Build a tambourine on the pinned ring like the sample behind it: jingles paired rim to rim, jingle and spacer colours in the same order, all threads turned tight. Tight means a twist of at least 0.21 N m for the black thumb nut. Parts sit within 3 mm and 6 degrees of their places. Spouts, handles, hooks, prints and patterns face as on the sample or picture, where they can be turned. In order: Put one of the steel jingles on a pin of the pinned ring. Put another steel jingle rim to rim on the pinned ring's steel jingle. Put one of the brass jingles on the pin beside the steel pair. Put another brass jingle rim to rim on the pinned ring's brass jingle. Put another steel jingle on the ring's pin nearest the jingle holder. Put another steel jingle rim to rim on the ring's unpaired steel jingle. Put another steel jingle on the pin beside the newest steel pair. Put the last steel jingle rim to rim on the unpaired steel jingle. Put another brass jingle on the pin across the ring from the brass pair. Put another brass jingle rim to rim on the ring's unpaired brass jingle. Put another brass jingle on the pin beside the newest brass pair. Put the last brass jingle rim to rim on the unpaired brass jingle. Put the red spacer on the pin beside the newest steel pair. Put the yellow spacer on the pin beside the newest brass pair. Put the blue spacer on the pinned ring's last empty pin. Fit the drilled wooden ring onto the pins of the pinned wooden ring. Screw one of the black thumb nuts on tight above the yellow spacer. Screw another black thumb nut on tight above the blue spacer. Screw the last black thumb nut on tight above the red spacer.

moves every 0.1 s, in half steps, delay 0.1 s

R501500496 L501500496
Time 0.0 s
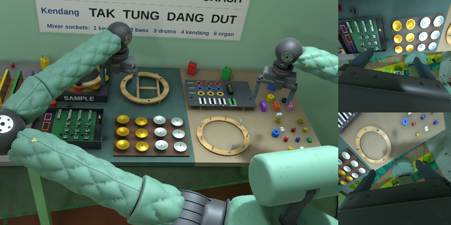C542 R619726522500600500597500475110e731689468 L477730531500600500597500475110e411691424

B499503506
B497510521
B495517538
R493500496 B494521547
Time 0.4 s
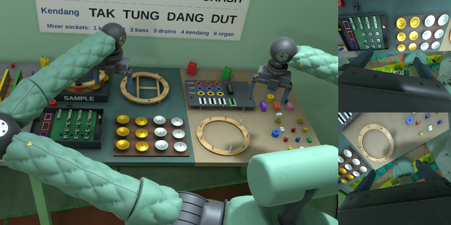C542 R611726523500600500598500479110e727689471 L468729527500600500598500479110e408691420

B494521545
B496514530
hold
hold
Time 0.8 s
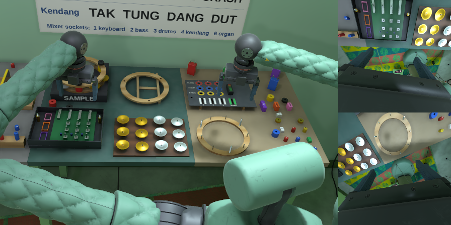C542 R584725523501600500599499490110e705689486 L442730512501600500599499490110e395691398

hold
hold
hold
hold
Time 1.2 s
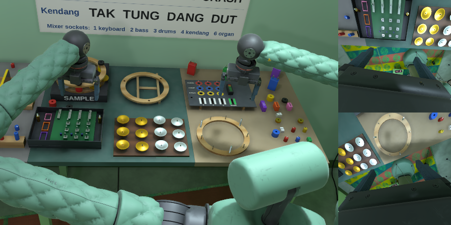C542 R586726524500600500599500490110e705690486 L444730512500600500599500490110e395691397

hold
R506502499
hold
hold
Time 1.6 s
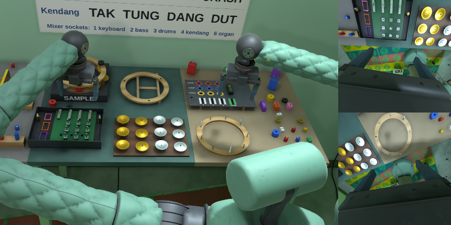C542 R586726523500600500599500490110e705690486 L443730512500600500599500490110e394691396

hold
hold
hold
L501502496
L501506494500500498500
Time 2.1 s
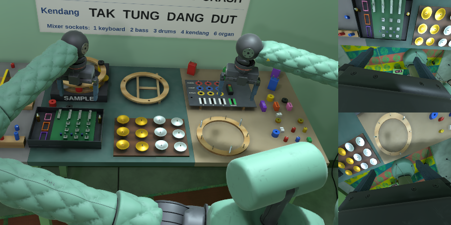C542 R585726523500600500599500490110e705689486 L443730512500600500599500490110e394691396

L499508494
L500508492500500498500
L500510492500500498500
L500512492500500498500
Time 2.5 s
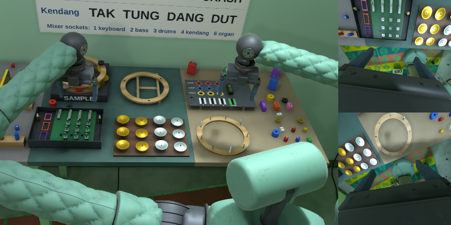C542 R585726523500600500599500490110e705689486 L443731511501600500599499490110e394693396

L500514492500500498500
L502514492499500496500e494520507
L502516492499500496500e492528508
L502520492499500496500e492530508
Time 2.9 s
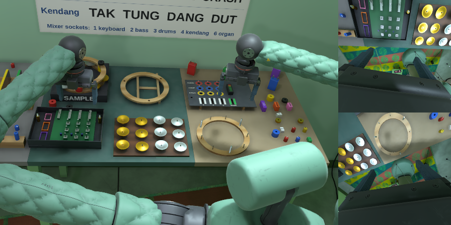C542 R586726523500600500599500490110e705690486 L443734510504600500599496490110e393696395

L504520491501500496500e492532506
L506520491501500494500e492534506
L508522494501502494500e491538510
L510524494499502494500e491544514
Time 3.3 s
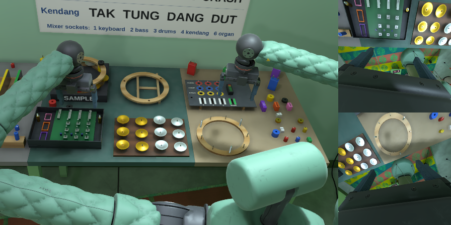C542 R585726523500600500599500490110e705690486 L443738509507600500599493490110e391702394

L512526494499502494500e492544517
L515528495499504494500e490552516
L517526496499504494500e491554521
L521526497499504494500e491556521
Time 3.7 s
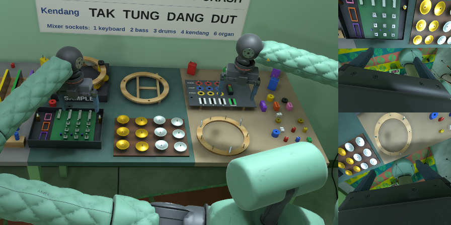C542 R586726523500600500599500490110e705690486 L445743509512599500598488488110e390709394

L523526499501504494500e494554525
L529528500501506494500e495556530
L530526503499508494500e496554534
L534526504499508494500e497556538
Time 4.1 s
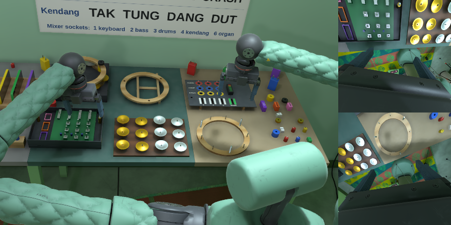C542 R585726523500600500599500490110e705690486 L450749509517599499597483484110e388717397

L538522505501508494500e499552539
L542520506501508496500e499548539
L544520506501508496500e502544544
L546518506501510496500
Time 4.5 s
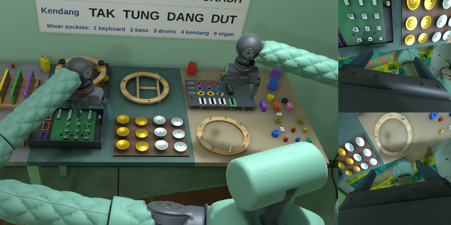C542 R585726523500600500599500490110e705690486 L458754511521598498596480479110e388726403

L548516505501510496500
L550516505501510496500e507538549
Re495500503 L552512508501512496500e509532551
L554510508500512498500e510530556
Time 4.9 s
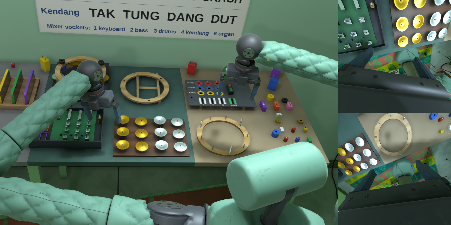C542 R586726524500600500599500490110e705689486 L467757513523597497593477472110e389732410

L562506508502514499500e512526562
L566506509502514499500e514522565
L558504505502512500500e514514557
L556502505502512500500e516510557
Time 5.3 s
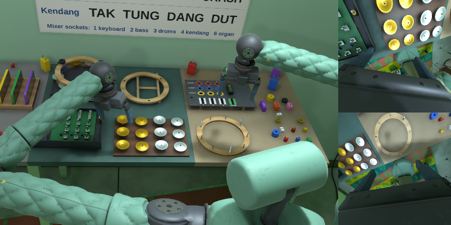C542 R586726524500600500599500490110e705689486 L478759515524597496590476463110e391737420

L555500502502514500500e518504557
L555500502501514502500e516502555
L553498502503512503500e520498556
L553496502503512503500e518492554
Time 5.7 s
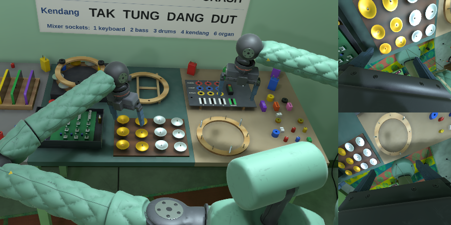C542 R586726523500600500599500490110e705689486 L490759516522597494586478455110e394737430

L549494499503512505500e519490552
L548492499503512505500e519488552
Re495506505 L546494498503512505500e520484548
L544494498503512505500e521482544
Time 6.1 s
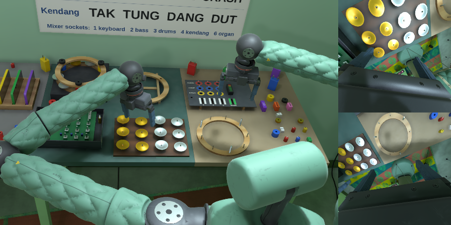C542 R586726524500600500599500490110e705689486 L500758516519598495583481447110e397735439

L540492497503510505500e521478542
L538492494503510507500e521478542
L536492494503508507500e522476540
L534492496503508507500e520478537
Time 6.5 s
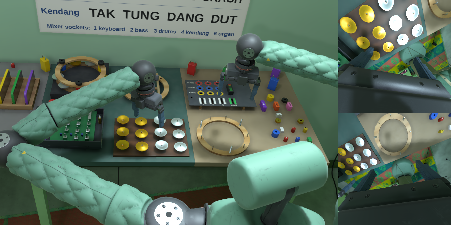C542 R586726523500600500599500490110e705689486 L508757516514599495579486440110e401730447

L530492497503508507500e517478533
L528494494503508507500e516472528
L524494493503508505500e517472524
L522492495503506505500e517478524
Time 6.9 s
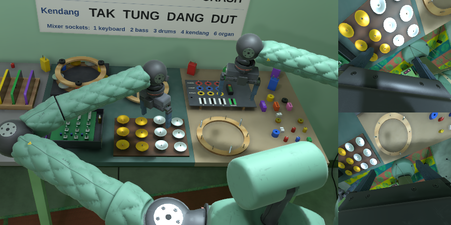C542 R586726524500600500599500490110e704689486 L515755516509600496576491435110e404725453

L520492494503506507500e515480524
L518496494503506507500e515478522
L517494496503504505500e514482520
L515496495503504505500e512482517
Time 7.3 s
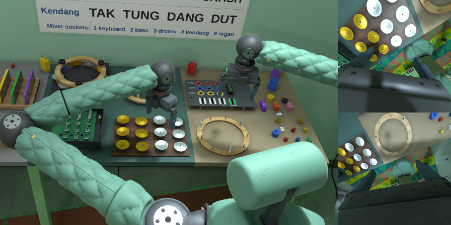C542 R586726524500600500599500490110e704689486 L518754515505600498573495432110e407720456

L511496496e515482516
L511496496501502504500e511484515
L509496496501502504500e511488515
L507498496e511490513
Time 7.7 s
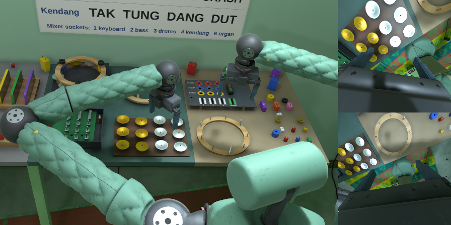C542 R586726523500600500599500490110e704689486 L521753514502600499572498430110e409716458

L505498497501502502500e506490508
L505498497e504496507
hold
hold
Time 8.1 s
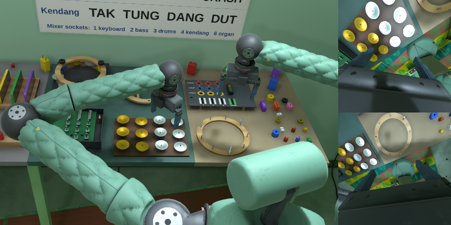C542 R586726523500600500599500490110e704689486 L522752514500600500571500429110e410714459

hold
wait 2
L503500495
hold
hold
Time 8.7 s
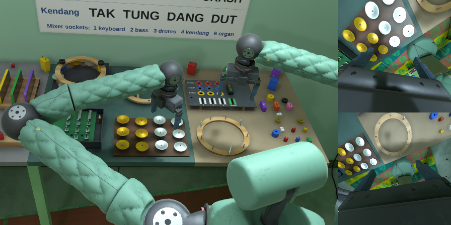C542 R586726523500600500599500490110e704689486 L522752514500600500571500429110e410715460

hold
R513500507500504500500 L502514499500498500460
R524500520500508500500 L503532497500494500460
R544502541500514500500 L503558497500490500460
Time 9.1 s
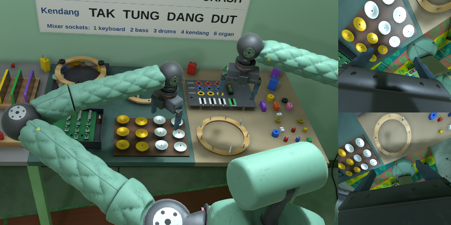C542 R587726525500600500599500488110e705689486 L522754514500600500571500430109e410715460

R558502559500520500500 L500576498502486500461
R568500569500524500500e527510488 L500588498502482500500e498526501
R572500572502524500500e525508489 L500590498500482500500e501524502
R576500573502524500500e525512489 L503578497500488500500
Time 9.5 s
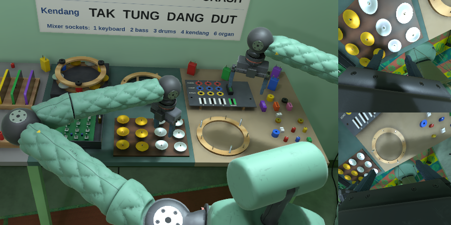C542 R599726538500600499596500473110e710691484 L522770514500600500579500438060e409720459

R574502570500524500500e518512494 L502560499500494500500
R577502575500526500500e513510495 L502542499
R575502575502526500500 L500526498
R574500572502526499500 L500512498
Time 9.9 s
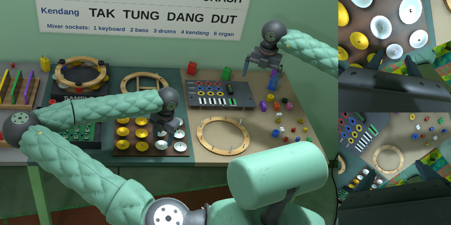C542 R614726554500600499590500457110e715693481 L522782514500600500581500442060e409724460

R576500573500526498500 L500506498
R575500575500526500500
R574502572502524500500 L502500499
R574500570502524499500e490502508
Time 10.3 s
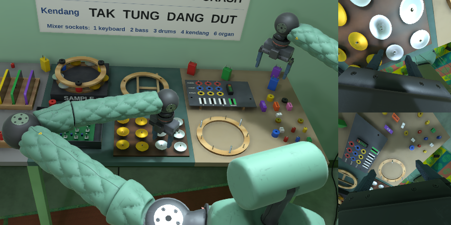C542 R629726569500600499580500441110e717695481 L522783514500600500581500442060e408725459

R574500570502524499500e483500512
R562498561502522500500
R552500551502518500500
R537500535502512500500
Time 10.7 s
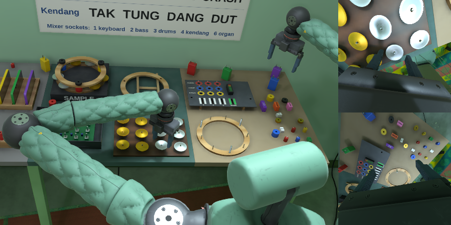C542 R644726584499600500569500428110e716695482 L522783514500600500581500442060e408725459

R524500520500508498500
R512500509
hold
R501502496502500500500
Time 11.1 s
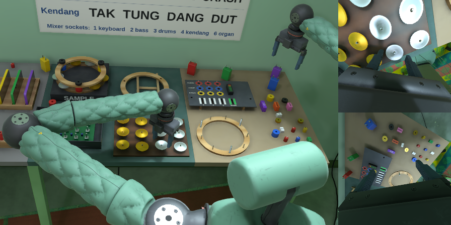C542 R648726588500600500566499425110e714695483 L522783514500600500581500442060e409725459

hold
R503500497
hold
R500500498
hold
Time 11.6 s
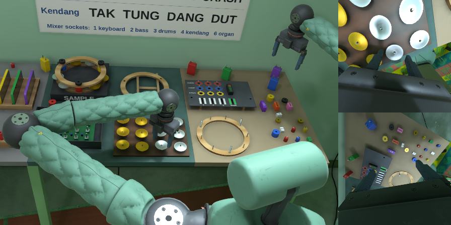C542 R648726588500600500566500425110e714696483 L522783514500600500581500442060e409725459

R501500496
hold
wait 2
L502512499
L502522499
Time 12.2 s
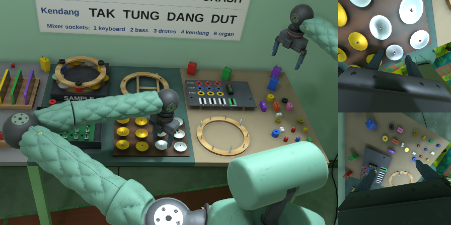C542 R648726588500600500566500425110e714696483 L522783514500600500581500442060e408725459

L500526498
L500520498
L501512496
L503504497
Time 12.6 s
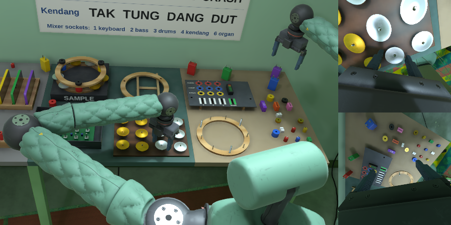C542 R647726588500600500566500425110e714696483 L522788514500600500581500442060e409726460

hold
L502500499502498500484
hold
L500500498500500500500
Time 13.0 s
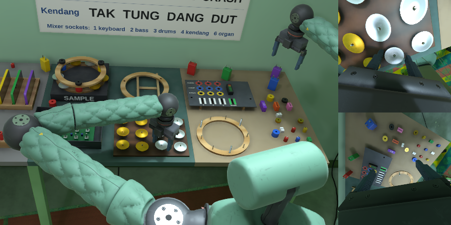C542 R648726588500600500566500425110e714696483 L522788514500600500582500442060e409727460

hold
hold
hold
hold
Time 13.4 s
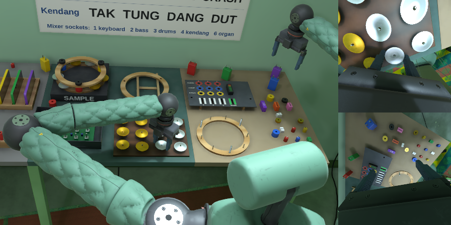C542 R648726588500600500566500425110e714696483 L522788514500600500582500442050e408727460

hold
L502498499500500500492
L502484499
L504468499
L511454505
L525450516
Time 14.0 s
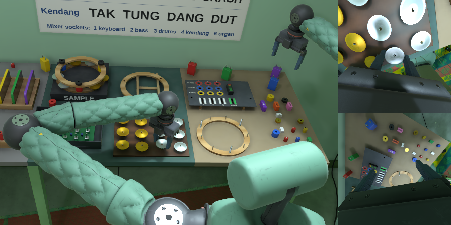C542 R647726588500600500566500425110e714696483 L522785514500600500582500442050e409726460

L552464534500502500500e545474562
L575484550e567476585
L587498559500504500500e579484594
L590502562e585492594
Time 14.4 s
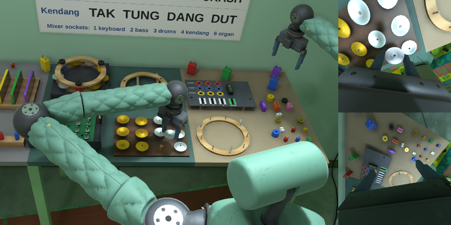C542 R648726588500600500566500425110e714695483 L532777521500600500581500441050e417721470

L594500565502504500500e588490590
L596498565e593494587
L594500563e593496579
L594500565502504499500e594494573
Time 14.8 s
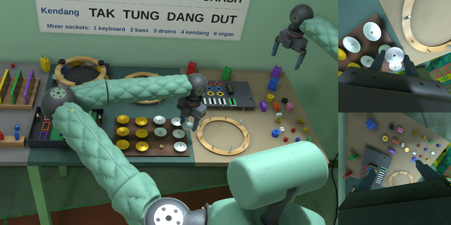C542 R647726588500600500566500425110e714696483 L551777535499600500580500439050e434719488

L594500565
L592500564
L594500565500502500500
L592500564500504500500e602500554
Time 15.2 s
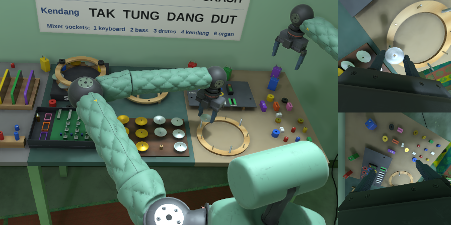C542 R648726588500600500566500425110e715695483 L571777548500600500578500438050e453718502

L588502561
L578504555502502499500
L560518543502502499500
L539532527502502500500
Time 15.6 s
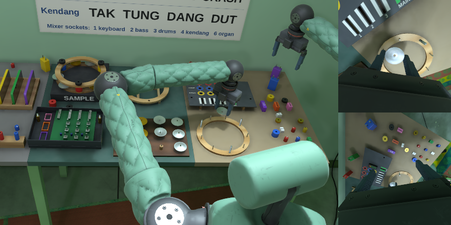C542 R648726588500600500566500425110e715695483 L589778561500600499577500436050e473718512

L518538512
L505530503
L498518500
L499510498
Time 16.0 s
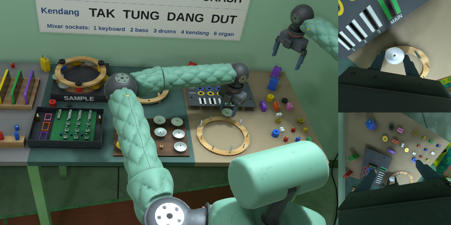C542 R648726588500600500566500425110e715695482 L595784566499600500577500436050e479721515

hold
hold
hold
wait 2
L496500499
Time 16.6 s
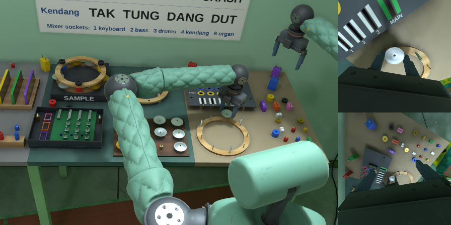C542 R648726588500600500566500425110e715695482 L595785566500600500577500436050e479722515

L494500499
Le504498501
hold
hold
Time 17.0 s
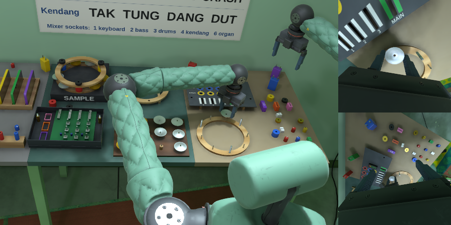C542 R648726588500600500566500425110e715695482 L594785566500600500577500436050e479722514

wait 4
L500502498
L500506498
L500510498
L500512498
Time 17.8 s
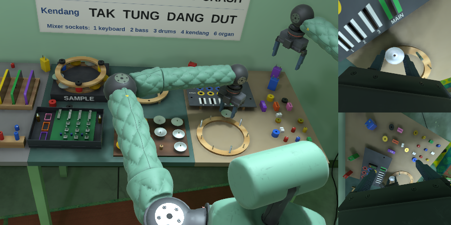C542 R648726588500600500566500425110e715695482 L594786566500600500577500436050e479721514

L500512498
L499512498
L499512498
L499512498
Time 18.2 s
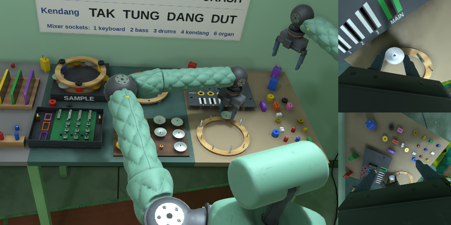C542 R648726588500600500566500425110e715695482 L594788566500600500577500436050e479723515

L500512498
L500512498
L500512498
L499512498
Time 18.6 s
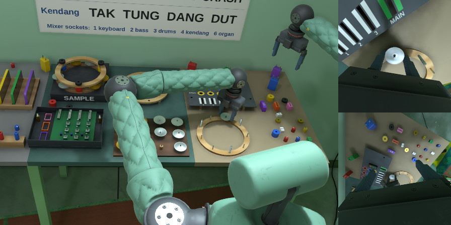C542 R648726588500600500566500425110e715695482 L594791566500600500577500436050e479724515

L499508498500500500510
hold
hold
hold
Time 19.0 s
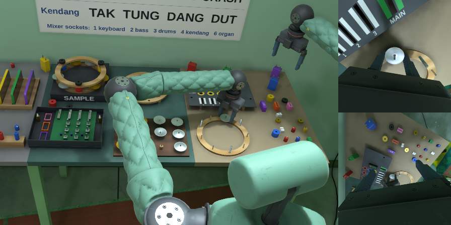C542 R648726588500600500566500425110e715695482 L594792566500600500577500436056e479725515

hold
hold
L499484498
L499466498
L494444492e500476498
